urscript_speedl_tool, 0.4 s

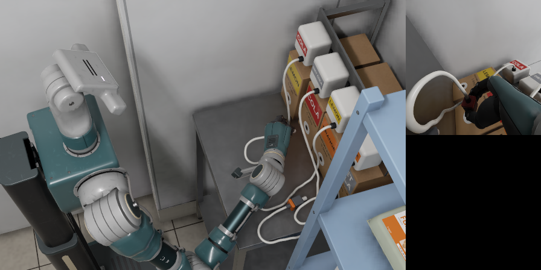R 236 1416 838, 50 68 53, -16 -53 83, 22, tips 15 27 124, 24 64 125, 7 65 125, -11 43 56, -22 42 50. Base. Camera 1498, 0 86 51, 100 0 0

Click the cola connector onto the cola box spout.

speedl(in_tool([-0.033, 0.000, 0.083, -0.05, -0.02, 0.02]), a=5)
rq_move(235)
set_thumb([0.000, 0.015, -0.010])
set_index([-0.001, -0.007, -0.005])
set_middle([-0.001, -0.006, -0.003])
set_ring([0.000, 0.000, 0.000])
set_little([0.000, 0.000, 0.000])
set_base([0.000, 0.000, 0.000])
